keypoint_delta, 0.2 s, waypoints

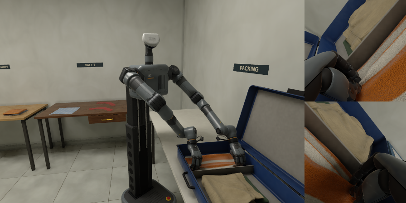R 262 679 965, -14 98 -12, 19 -9 -98, 0, tips 16 43 122, 24 57 125, 6 58 126, -13 49 121. L 548 688 1003, 17 98 -7, -4 7 100, 0, tips 19 -46 121, 25 -60 125, 6 -58 126, -13 -51 121. Base. Camera 723, 0 25 97, 100 2 0

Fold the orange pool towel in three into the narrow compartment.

R500500500t507529484i498478490m500487494r500500500 L501501500t503474486i498524489m500513494r500500500 B500500500
